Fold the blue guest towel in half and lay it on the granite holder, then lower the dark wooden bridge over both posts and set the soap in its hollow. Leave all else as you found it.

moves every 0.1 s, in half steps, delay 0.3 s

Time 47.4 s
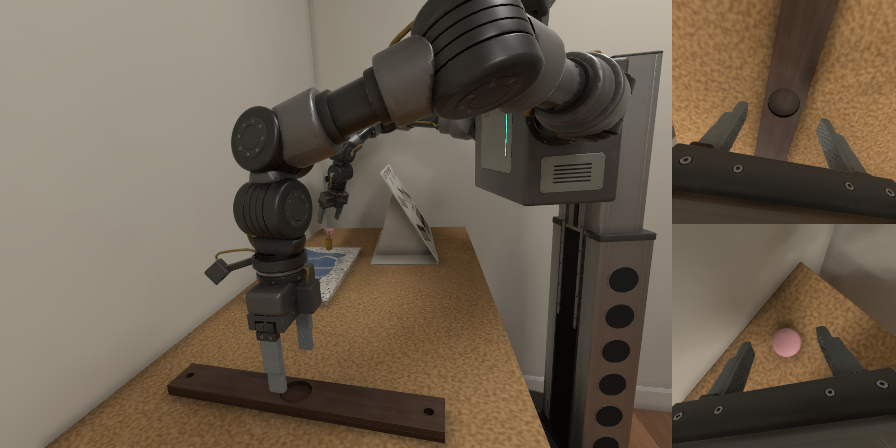C512 R485569592470588538578500562074e547473593 L482570356501600500528500596082e537479343

R500532500 L500536500
R500534500 L500538500e495516503
R499530499 L500534500e493514507
R500526500 L501530499
R500518500 L500520500
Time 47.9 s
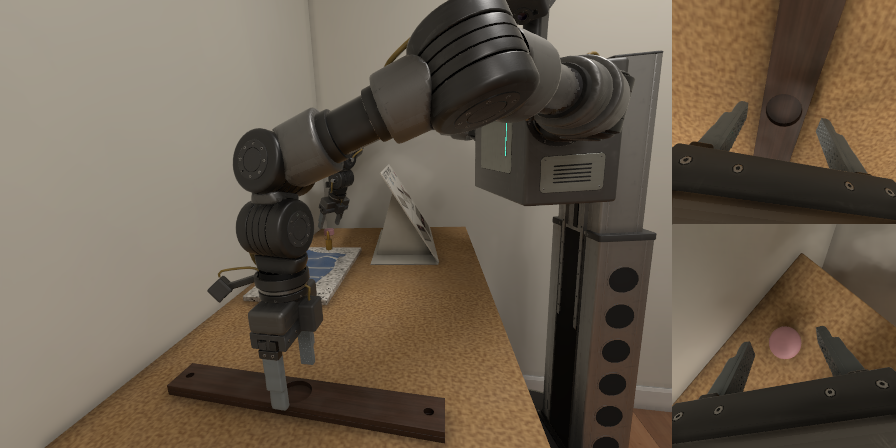C512 R485575592470588537578501563074e546476593 L482577356501600500528500596082e536482343

R500510500 L499510501499500501500
hold
R501502501
hold
L501500499
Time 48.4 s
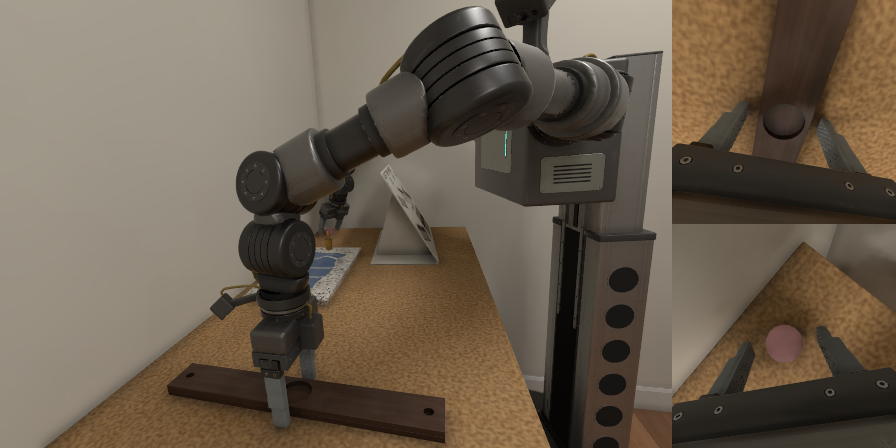C512 R484580592470588537578501563074e545480593 L482582356500600499528500596082e535485344

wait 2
R500500500500500500460 L500500500500500500460
R500500500500500500460 L500500500500500500460
R500500500500500500460 L500500500500500500460
L500500500500500500460
L500500500500500500460
